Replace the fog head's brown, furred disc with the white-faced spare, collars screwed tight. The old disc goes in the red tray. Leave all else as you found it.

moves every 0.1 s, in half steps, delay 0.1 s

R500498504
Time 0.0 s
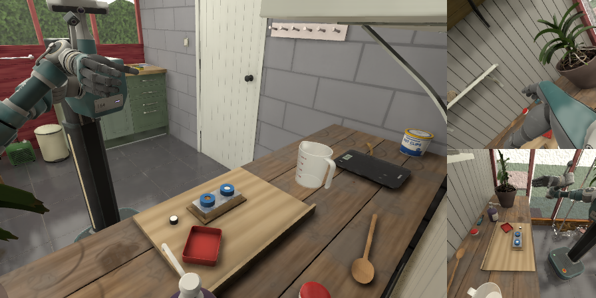C527 R446529396598518499500493400096t515488623i521606624m504606625r487607622l472604602e353576381

B503502498
B510506492
B521511484
B532516477
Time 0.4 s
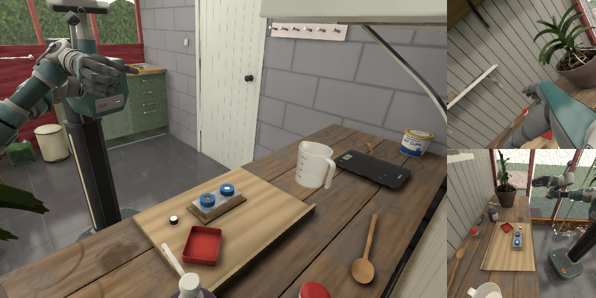C527 R448529394598518496498493400096t515488623i521606624m504606625r487607622l472604602e355576381

B541520471
B547524466
B552526462
B554527460
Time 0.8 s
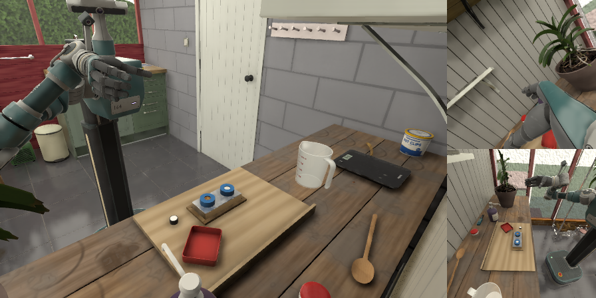C527 R457529386598518488489493401096t515488623i521606624m504606625r487607622l472604602e362576381

B555527459
B553526460
R497498503 B550524463
B544522468
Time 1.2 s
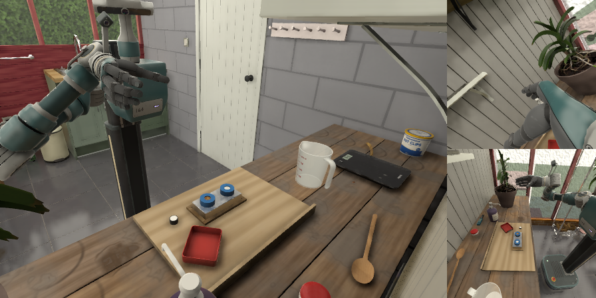C527 R468529373595518476477493403096t515488623i521606624m504606625r487607622l472604602e373576379

B536518473
B526514480
B516509487
B506504495
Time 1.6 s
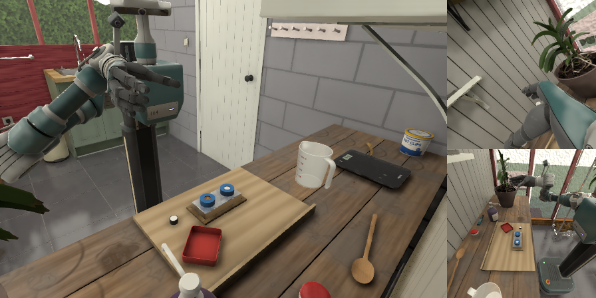C527 R474529364593518469470493405096t515488623i521606624m504606625r487607622l472604602e379576378

hold
hold
B501500499
Ri501500500r500492501l500499501
